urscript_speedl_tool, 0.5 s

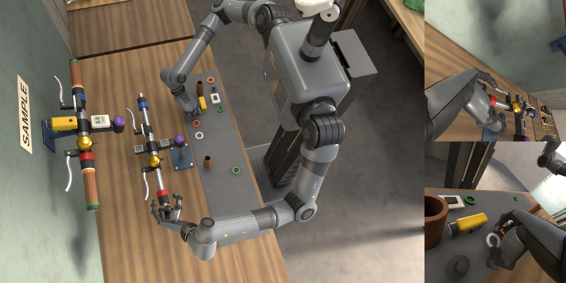R -56 1340 752, 1 100 0, 69 -1 -73, 17, tips 17 23 108, 26 69 109, 6 44 69, -13 40 61. L -127 1126 278, -21 14 97, 83 -49 25, 41, tips 17 -8 117, 27 -89 124, 6 -44 75, -13 -41 66. Base. Camera 2210, 3 91 41, 100 -3 0

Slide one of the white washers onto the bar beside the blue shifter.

speedl(in_tool([-0.005, -0.113, -0.155, -0.32, 0.21, 0.64]), a=5) # right
rq_move(220) # right
set_thumb([0.000, 0.000, 0.000]) # right
set_index([0.000, 0.000, 0.000]) # right
set_middle([0.000, 0.000, -0.006]) # right
set_ring([0.000, 0.002, -0.001]) # right
speedl(in_tool([0.032, 0.197, 0.151, 0.02, -0.97, 0.11]), a=5) # left
rq_move(180) # left
set_thumb([0.000, -0.008, -0.004]) # left
set_index([0.000, 0.017, -0.015]) # left
set_middle([0.000, 0.000, 0.000]) # left
set_ring([0.000, 0.000, 0.000]) # left
set_base([0.000, 0.000, 0.000])
